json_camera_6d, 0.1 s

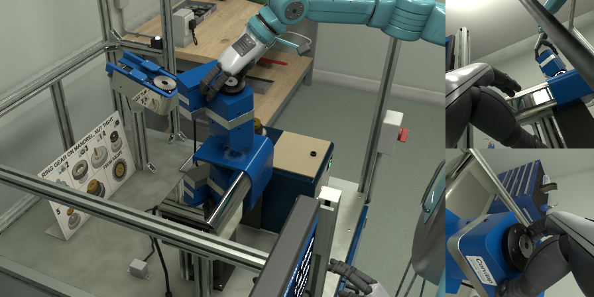R 2 -136 1041, -30 49 82, -73 44 -53, 72, tips 15 4 125, 22 92 126, 5 91 126. L 245 277 998, -70 -22 68, 33 75 58, 91, tips 15 6 124, 21 -100 126, 4 -100 126. Base. Camera 1030, 0 -82 -58
{"right": {"position": [0.002, -0.136, 1.041], "rotation": [0.614, 0.757, -0.225, -0.729, 0.435, -0.528], "gripper": 0.072, "thumb": [0.015, 0.004, 0.125], "index": [0.022, 0.092, 0.126], "middle": [0.005, 0.091, 0.126]}, "left": {"position": [0.245, 0.277, 0.998], "rotation": [0.633, -0.629, 0.451, 0.326, 0.745, 0.581], "gripper": 0.091, "thumb": [0.015, 0.006, 0.124], "index": [0.021, -0.100, 0.126], "middle": [0.004, -0.100, 0.126]}, "base": [0.000, 0.000, 0.000]}

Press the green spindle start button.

{"right": {"position": [0.000, -0.131, 1.042], "rotation": [0.607, 0.757, -0.242, -0.730, 0.411, -0.547], "gripper": 0.057, "thumb": [0.012, 0.033, 0.122], "index": [0.020, 0.076, 0.127], "middle": [0.005, 0.078, 0.124]}, "left": {"position": [0.245, 0.277, 0.997], "rotation": [0.633, -0.628, 0.451, 0.325, 0.746, 0.582], "gripper": 0.090, "thumb": [0.015, 0.006, 0.124], "index": [0.021, -0.100, 0.126], "middle": [0.004, -0.100, 0.125]}, "base": [0.000, 0.000, 0.000]}
